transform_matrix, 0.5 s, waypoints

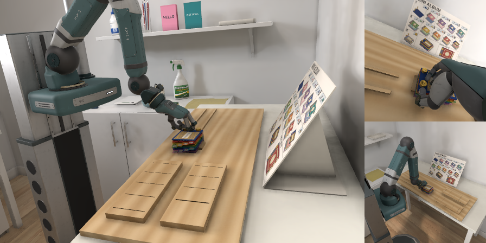R 450 165 54, 6 30 -95, 100 -3 5, 14, tips 17 26 106, 17 67 108, 6 44 71. Base. Camera 992 -650 414, -53 79 -31, 84 53 -9
matrix: 0.012 0.998 0.060 0.450 0.953 -0.030 0.303 0.165 0.304 0.053 -0.951 0.054; gripper: 0.014; thumb: 0.017 0.026 0.106; index: 0.017 0.067 0.108; middle: 0.006 0.044 0.071
base: 0.000 0.000 0.000

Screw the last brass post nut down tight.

matrix: 0.011 0.998 0.060 0.450 0.952 -0.029 0.303 0.165 0.304 0.054 -0.951 0.061; middle: 0.006 0.044 0.073
